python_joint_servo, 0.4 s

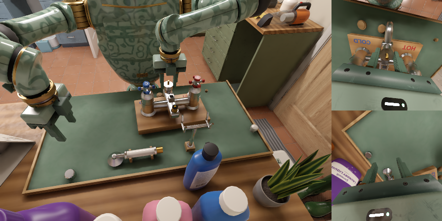R joints 106 37 -83 78 -132 126 102, 578 -239 1038, 0 1 -100, -97 24 0, 54. L joints 125 29 -106 118 -99 92 -126, 403 91 1008, 0 0 -100, 5 100 0, 37. Torso joints 279. Base. Camera 892 -18 1440, -63 13 -76, 17 98 3
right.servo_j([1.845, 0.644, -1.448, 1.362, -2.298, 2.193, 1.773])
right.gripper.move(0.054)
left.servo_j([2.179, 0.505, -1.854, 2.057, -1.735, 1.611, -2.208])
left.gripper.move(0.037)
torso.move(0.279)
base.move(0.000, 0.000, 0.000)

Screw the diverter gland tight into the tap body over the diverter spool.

left.servo_j([2.177, 0.505, -1.855, 2.059, -1.737, 1.608, -2.204])
left.gripper.move(0.052)
